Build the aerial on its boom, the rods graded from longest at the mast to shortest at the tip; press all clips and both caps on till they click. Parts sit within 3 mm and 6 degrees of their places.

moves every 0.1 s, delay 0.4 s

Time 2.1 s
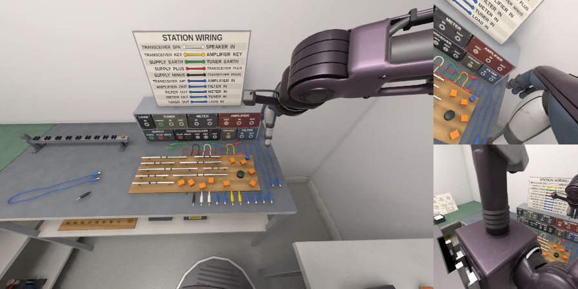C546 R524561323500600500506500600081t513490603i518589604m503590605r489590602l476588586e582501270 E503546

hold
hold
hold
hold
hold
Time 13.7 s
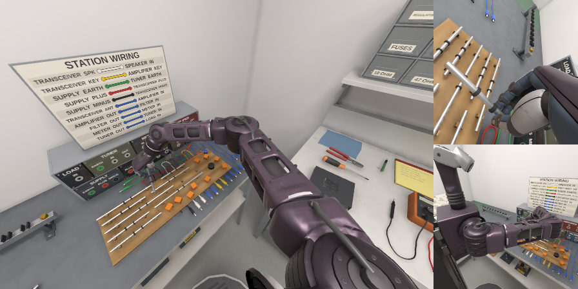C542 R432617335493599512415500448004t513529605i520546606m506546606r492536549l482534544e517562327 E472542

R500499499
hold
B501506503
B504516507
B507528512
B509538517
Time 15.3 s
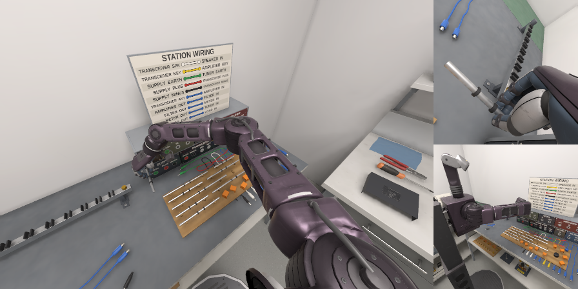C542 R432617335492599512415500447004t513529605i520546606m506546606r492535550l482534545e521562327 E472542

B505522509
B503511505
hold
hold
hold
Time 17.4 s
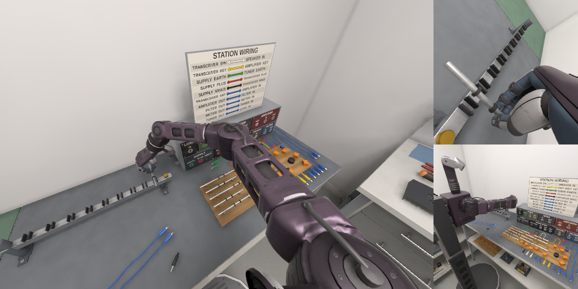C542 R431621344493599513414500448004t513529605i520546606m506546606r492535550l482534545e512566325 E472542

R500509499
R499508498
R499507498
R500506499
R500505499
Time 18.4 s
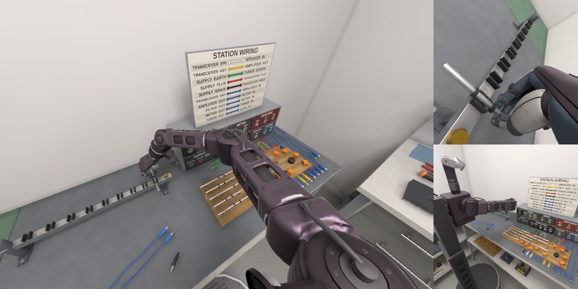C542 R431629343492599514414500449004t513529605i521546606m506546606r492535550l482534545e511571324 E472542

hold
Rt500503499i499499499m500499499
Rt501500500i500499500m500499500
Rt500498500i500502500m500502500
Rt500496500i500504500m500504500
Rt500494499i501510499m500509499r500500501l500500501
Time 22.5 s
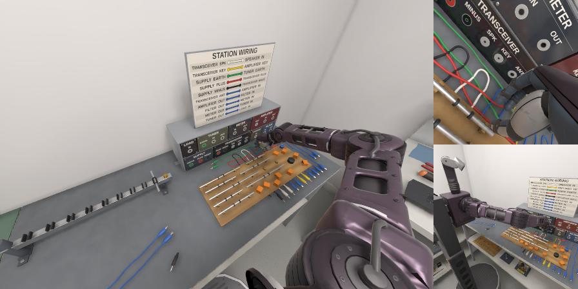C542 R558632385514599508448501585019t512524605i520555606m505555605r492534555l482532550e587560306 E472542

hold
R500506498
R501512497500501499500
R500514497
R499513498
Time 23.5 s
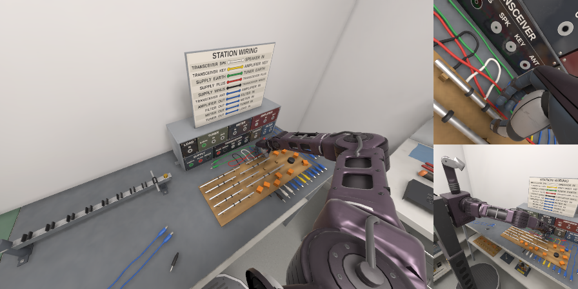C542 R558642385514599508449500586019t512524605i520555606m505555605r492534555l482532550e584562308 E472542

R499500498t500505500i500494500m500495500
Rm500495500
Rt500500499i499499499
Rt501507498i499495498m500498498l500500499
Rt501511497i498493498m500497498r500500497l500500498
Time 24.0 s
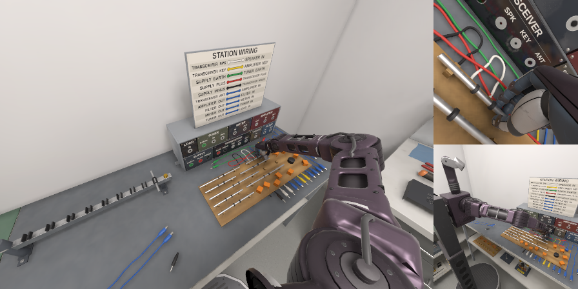C542 R558644385514599508449500586006t512529605i520547606m505549606r492534555l482532550e583564309 E472542

Rm500497498
Rt501509497l501500498
R499494499r500500498l501500498
R499484499r500500498
R497473497500499500500r500500498l500500498
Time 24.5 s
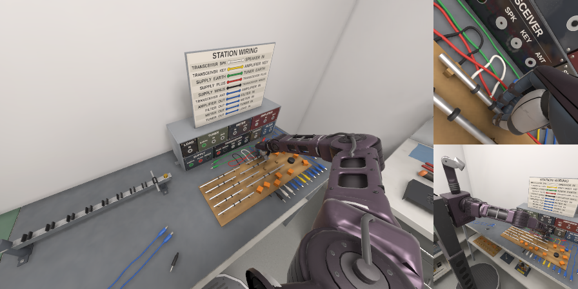C542 R558645385514599508449500586004t512530605i520546606m505547605r492534554l482533549e583564309 E472542

R493463495500498500500t501507498i499495498m500498499r500501498
R483459490500496500500l500501499
R470460483500492500500m500497499
R459466477500488500500t502508497
R453475473500485500500t502509497m499496498r499501499l500501499
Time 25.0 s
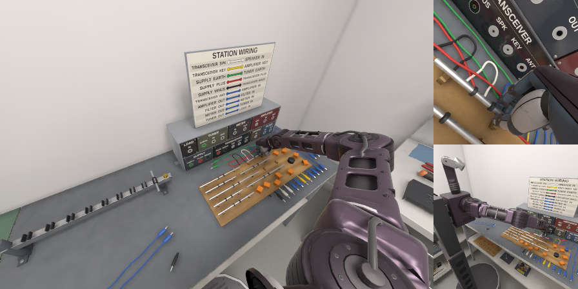C542 R558637384514599508448500585004t512530605i520545606m505547605r492534551l483533546e585562307 E472542

R449483470500483500500i499495498
R446489468499482501500
R446494469499481501500r500501499e491496511
R444497469500480500500t501508498m500497499e487495516
R444499470500479500500e481496518
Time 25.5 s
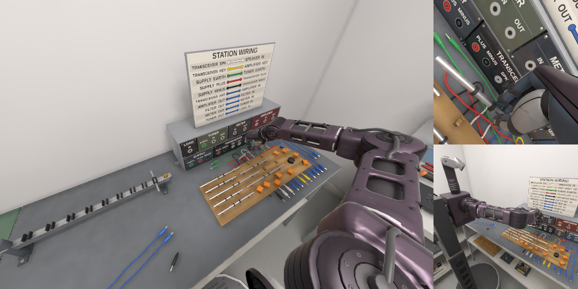C542 R539619374513599512432500573004t512530604i520545606m505547605r492535549l482534545e590557303 E472542

R445500472499478500500
R444501475499477500500t502509497
R442501478500476501500t502507498i499496499m500497499r500499500
R441500481500477501500t502508498r500499501
R440499484500477500500t501507498e455498525
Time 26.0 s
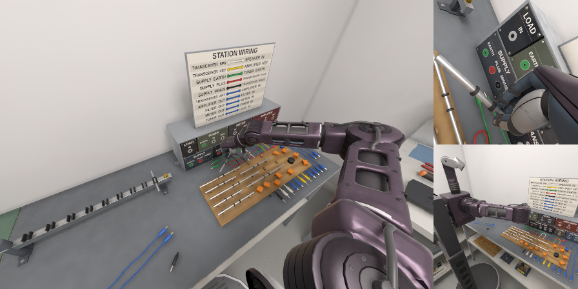C542 R510617358508599515410500544004t512530605i521545606m505547605r491536549l482534544e584556309 E472542

R439499486500478500500l500500501e449499523
R439499488500479500500e447501519
R439500489500480500500t502508498
R439499490500481501500t502509497i498495498m500496498
R440499490500483501500i498494498r500501499l500500499
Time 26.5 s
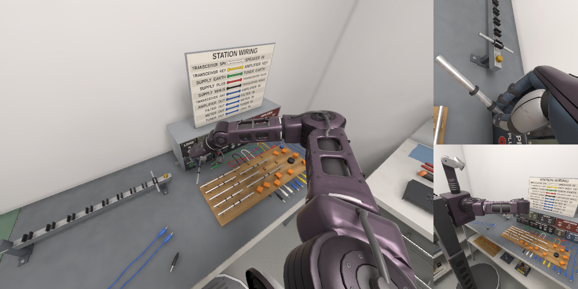C542 R478617348501599516400501502004t512530605i521546606m505547606r492535549l482534544e564555322 E472542

R442499489500484500500
R447500490500486500500e447509495
R454500491501488501500e450507493
R460501492501490501500
R467503492501493500500
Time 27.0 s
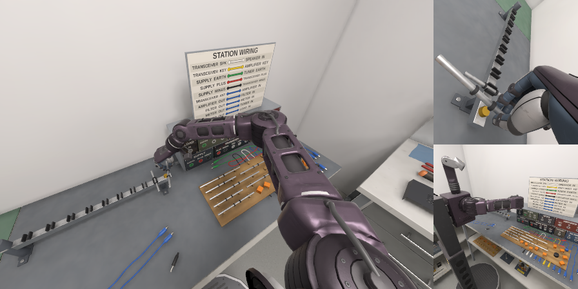C542 R446617343495599515405500468004t512530605i520546606m506547605r492535549l482534545e534559329 E472542

R476506494500495500500
R486510496500497500500
R493509498t501507498i499496498m499498499
R498504499501500501500
Rr500499501l501500501
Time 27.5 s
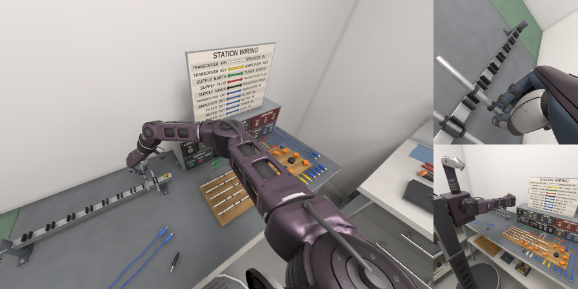C542 R424618339493599514413500450004t512530605i520545606m506547605r492536549l482534544e509564325 E472542

hold
hold
R500501499502501500500
R500502498504503501500
R500504498503503502500
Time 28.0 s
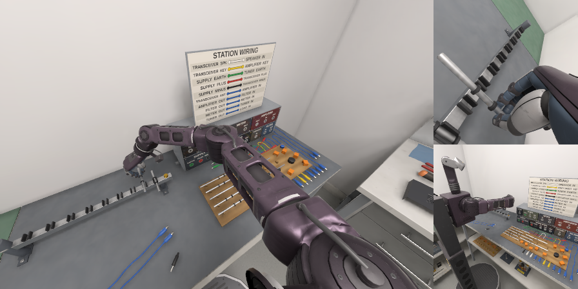C542 R421621339492599514414500449004t512530605i520546606m505547605r492535549l482534545e504567322 E472542

R500506499502502502500
R500509499
R499510498
R499510498
R500508499
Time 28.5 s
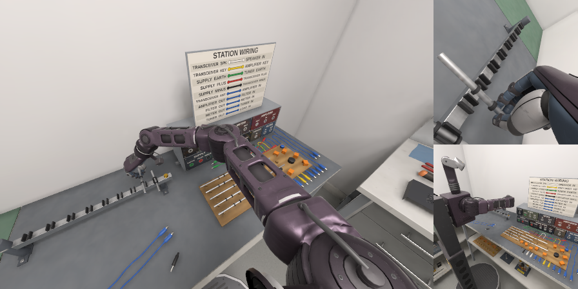C542 R421622339490598518413500451004t512530605i520546606m505547605r492535550l482534545e506566323 E472542

R500507499
R500506499
R499506499
R499505499
R500504498
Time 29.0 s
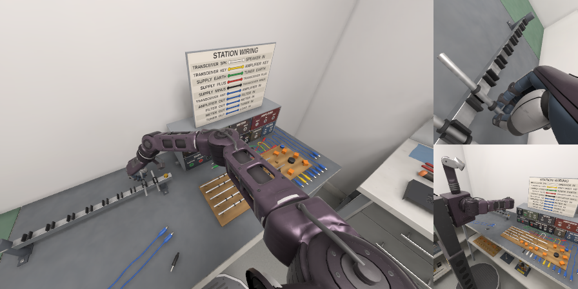C542 R421627339490598518412500452004t512530605i520546606m505547605r492535550l482534545e506569323 E472542

R500504498
hold
hold
hold
Rt500503499i500498499m500499499
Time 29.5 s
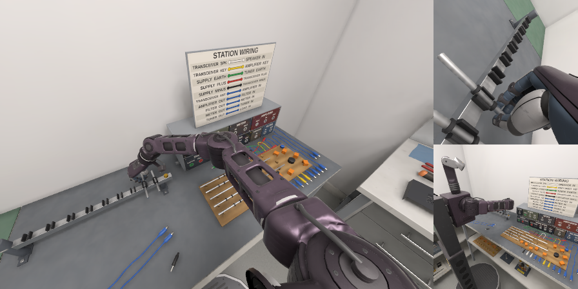C542 R421631339490598518412500452004t512530605i520546606m505547605r492535550l482534545e505572322 E472542

Rt501500500i500499500m500499500
Rt500498500i500502500m500502500
Rt500496500i500504500m500504500
Rt500495500i500509500m500507500r500500501l500500501
Rt500497500i499507500m500504500r500499503l500500502
Rr500499504l500500502
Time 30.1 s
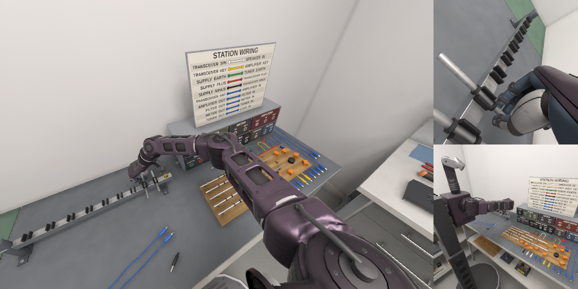C542 R421631339490598518412500452005t512529605i521546606m505548605r492535550l482534545e505572322 E472542

Ri500501500r500499504
R500494499r500500502l500500501
R500484499r500500502l500500501e503488503
R504475499500502500500l500500501e508479507
R512469500500505500500l500500501
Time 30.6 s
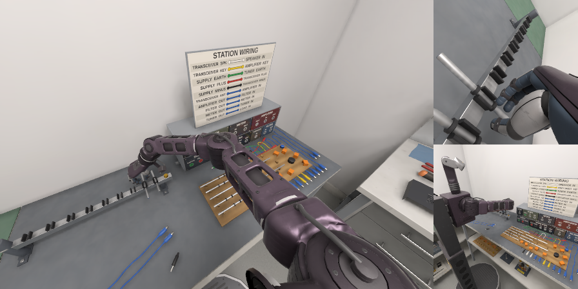C542 R421631339490598518412500452017t512525605i520554606m505554605r492534552l482534547e505572322 E472542

R527472501500511499500t500499500i500501500m500502500l501499502
R545482503500519499500
R557491503499526500500l500499501
R562496502499529500500
R560499501498530500500
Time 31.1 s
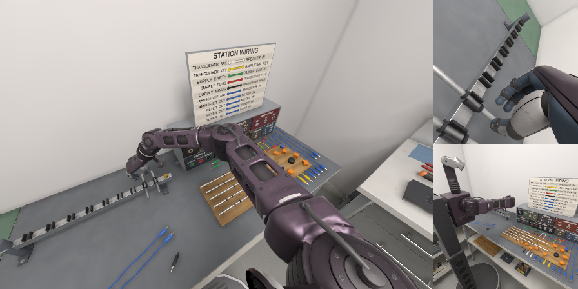C542 R424622339491598519411500455017t512525605i520554606m505554605r492534555l482534548e510565325 E472542

R556500501498532500500
R550500503499531500500
R542499505499528500500
R533500505499524500500
R527500504499520499500
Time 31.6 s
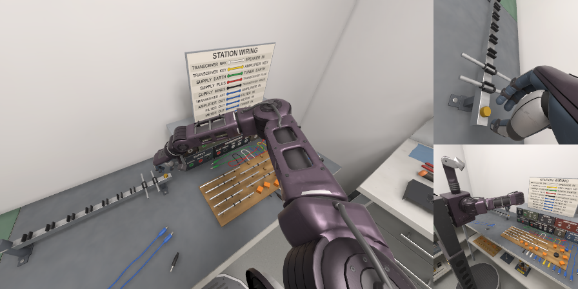C542 R452617341500598520400500499019t512524605i520555606m505555605r492534556l482533550e538551329 E472542

R520499504500515499500
R515500503500512500500e509500497
R510500502500508500500
hold
R500500499500501500500
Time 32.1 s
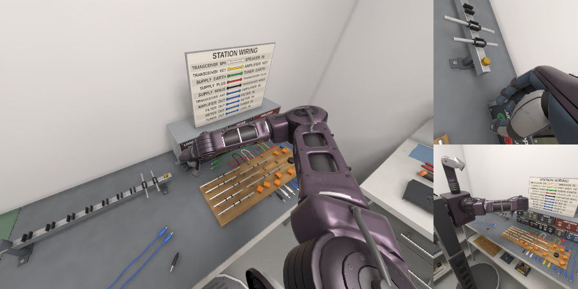C542 R474617343508598516411500546019t512524605i520555606m505556605r492534556l482533550e556554325 E472542

hold
hold
B499501496
B498504485
B495509470
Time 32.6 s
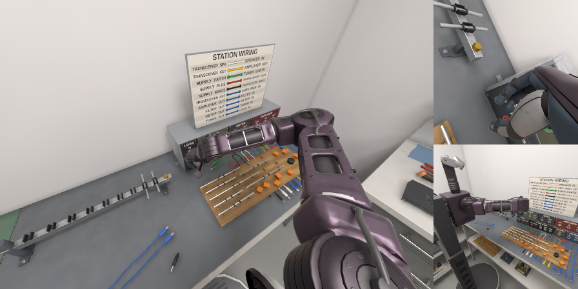C542 R479618345510598515418500557019t512524605i520555606m505556605r492534556l482533550e559555324 E472542

B493514455
B491518444
B490520436
B490522431
B490522431
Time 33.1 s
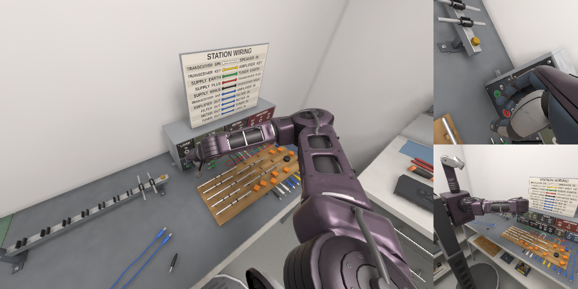C542 R479618344510598515418500557019t512524605i520555606m505556605r492534556l482533550e559555323 E472542

B491520436
B492517444
B493514455
B495510469
B498505483
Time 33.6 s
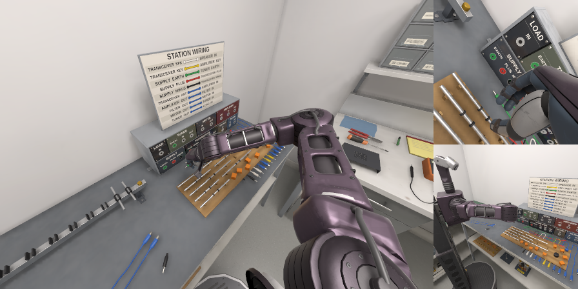C542 R479618345510598515417499556019t512524605i520555606m505556605r492534556l482533550e559555324 E472542

hold
hold
hold
hold
R499501498
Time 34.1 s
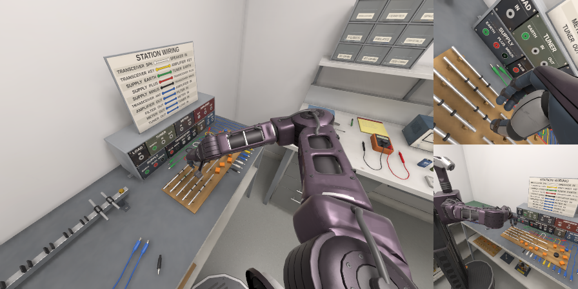C542 R479618345510598515417499556019t512524605i520555606m505556605r492534556l482533550e559555325 E472542

R497510498
R495521498500499500500
R494530499
R495534499
R498531498
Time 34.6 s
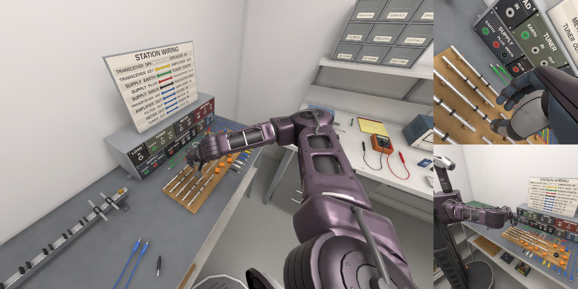C542 R479618345510598515417500556019t512524605i520555606m505556605r492534556l482533550e559555324 E472542

R499524498
R499513498
R500504499
R500500499
hold
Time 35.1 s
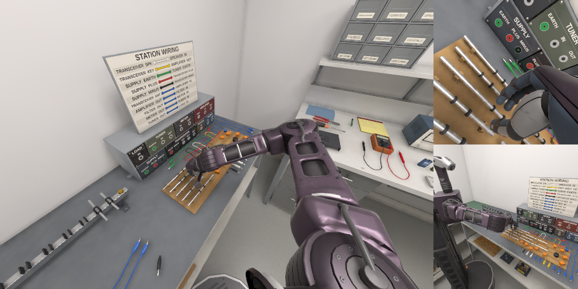C542 R477633344510598515417500556019t512524605i520555606m505556605r492534556l482533550e555564325 E472542

R499500499
R499506499
R500512500e498504500
R500513500
R500513499
